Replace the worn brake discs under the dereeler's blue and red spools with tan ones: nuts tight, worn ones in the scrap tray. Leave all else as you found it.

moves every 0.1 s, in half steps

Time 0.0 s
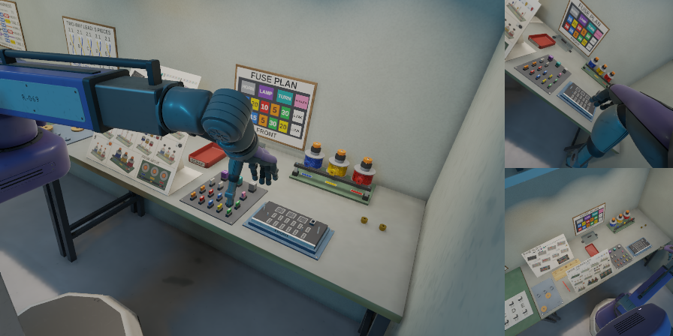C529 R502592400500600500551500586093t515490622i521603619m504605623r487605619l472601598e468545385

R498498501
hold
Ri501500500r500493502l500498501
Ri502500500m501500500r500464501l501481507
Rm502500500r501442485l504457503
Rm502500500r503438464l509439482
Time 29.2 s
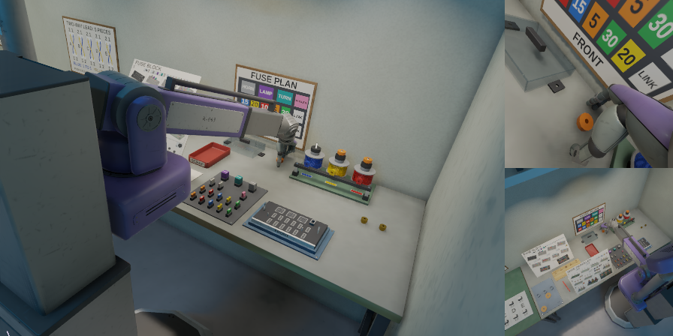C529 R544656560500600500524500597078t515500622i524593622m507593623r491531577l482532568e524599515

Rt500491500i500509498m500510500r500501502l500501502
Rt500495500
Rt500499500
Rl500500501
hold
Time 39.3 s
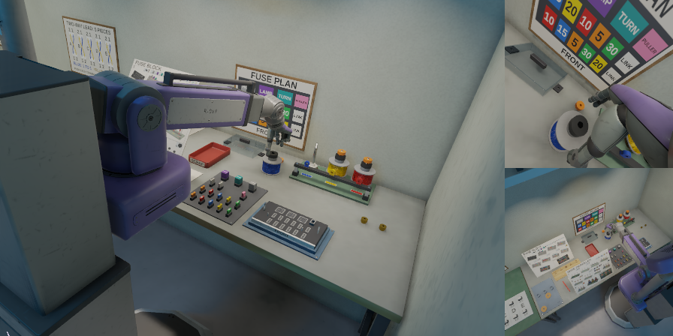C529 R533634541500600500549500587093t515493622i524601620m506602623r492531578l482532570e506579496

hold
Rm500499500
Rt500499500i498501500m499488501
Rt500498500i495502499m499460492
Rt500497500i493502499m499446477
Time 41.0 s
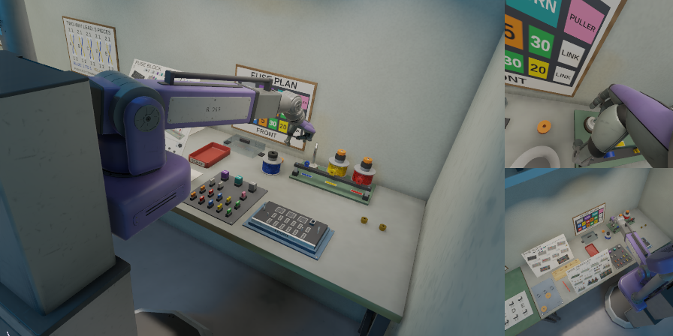C529 R558627545492598520587497549037t515510615i515587618m506537587r492531578l482532570e520577501

R604472498521568512500t501509489i502490485
R586476494518556509500t500504498i501496499m500499499r500500499
R560484495513540505500t501515495i502486498m500498496r500499497l501500498
R534490496507524503500t500502498i500499496m500499500r500500499l500500501
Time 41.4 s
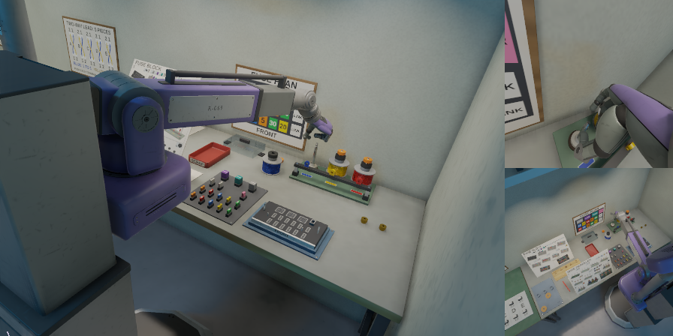C529 R574623545495594534599500515018t516521608i517574611m506535585r492531577l482532569e530574504

R514496495t501507496i501492496m500500499r500500498l500500499
R502498496t500494500i499508500m500501502r499500501l500500502
Rt500498500i500502498
Rt500496500i500504497r500500501
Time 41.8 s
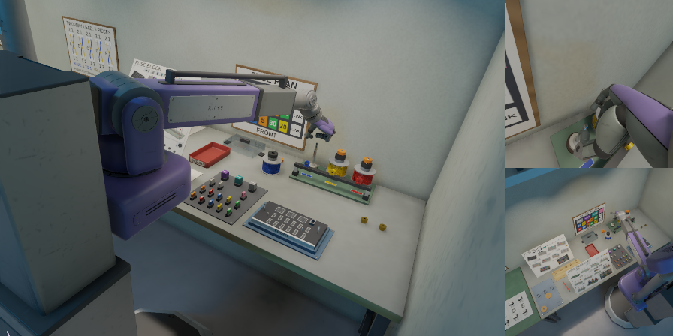C529 R575623545496594534599500512022t516519606i516578607m506536586r491531578l482532570e531574504

Rt500498500i500502497
Rt500498500
hold
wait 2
R500518500
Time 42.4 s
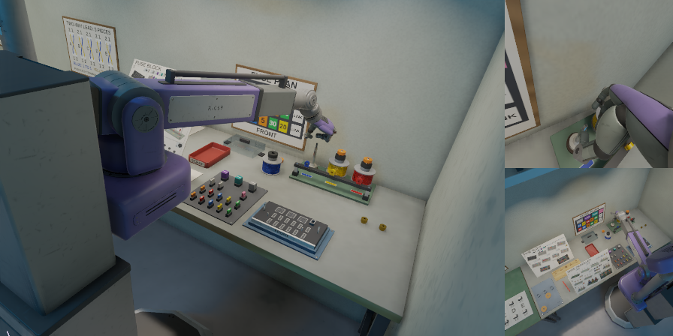C529 R575623545496594534599500512025t516517606i516579605m506536586r492531579l482532570e531574504

R502542499
R502562499
R499574498
R499580498
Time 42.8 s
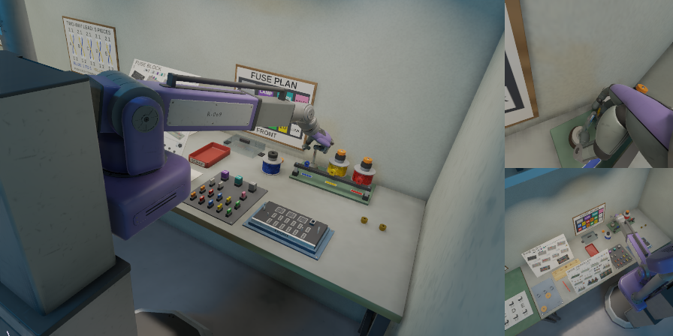C529 R575638545496594534599500512025t516517606i516579605m506536587r492531579l482532570e532584505

R499582498
R499572498
R499562498
R499544498
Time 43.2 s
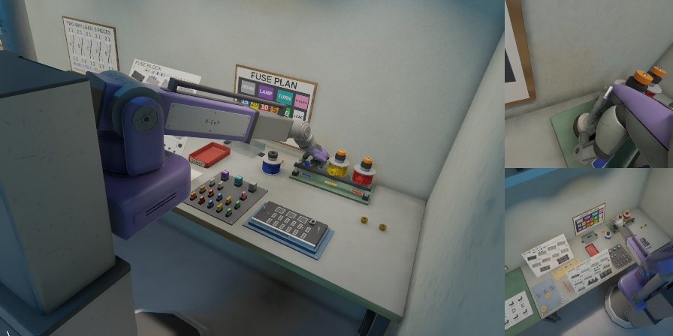C529 R575653545496594534599500512025t516517606i516579605m506536587r492531579l482532570e532598505

R500528497
R499512498
R499502498
hold
hold
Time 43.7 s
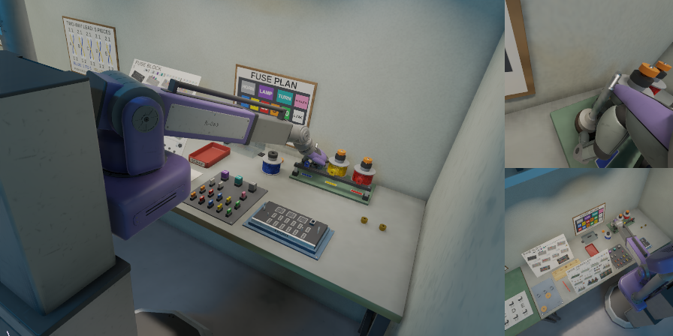C529 R575655545496594534599500512025t516517606i516579605m506536587r492531579l482532570e532602505

Rt500502499i500498500
Rt500504498i500495500
Rt501504498
Rt501504498i501495500
Rt501504499i501495500
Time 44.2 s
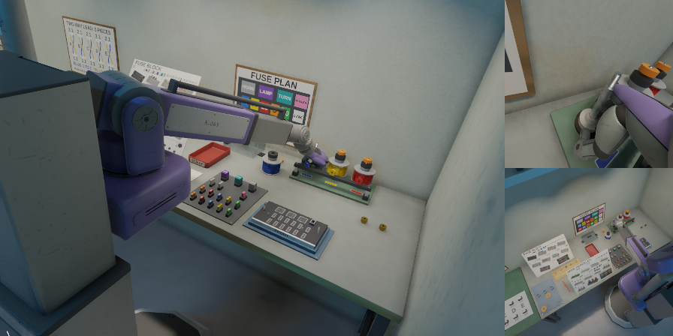C529 R575655545496594534599500512018t517522604i517574605m506536587r492531579l482532570e532602505

Rt501505499i501495500
Rt500501500i500499500
Rt500504499i500497498m500499498r500500497l501500498
Rt500506498i501494497m500498496r500499496l501499496
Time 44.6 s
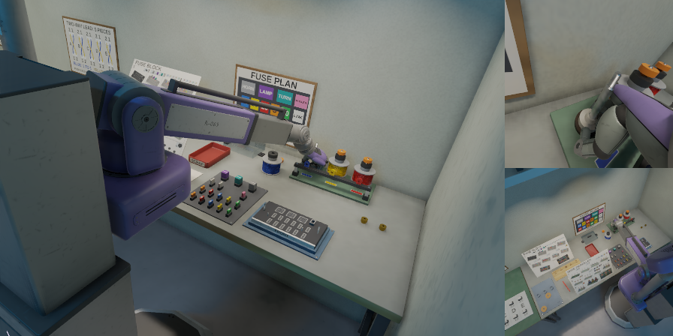C529 R575655545496594534599500512016t517523604i517573605m506536586r492531577l482532569e532602505

Rt500507498i501493497m500498496r500499496l502499496
R500496497i501493498m500498496r500499496l502499496
R502480499t501507498m500498496r500499496l502500496
R500460500m500499496r500499496l501499496
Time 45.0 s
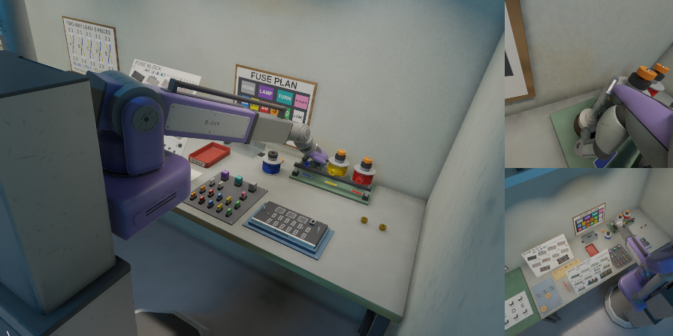C529 R575653545496594534599500512014t517523604i517572605m507533580r492530573l484531564e532600505

R499446498m500499496r500499496l501499496
R499438498m500499496r500499496l500499496
R499436498m500499496r500499496
R500436500m500499496r500499496
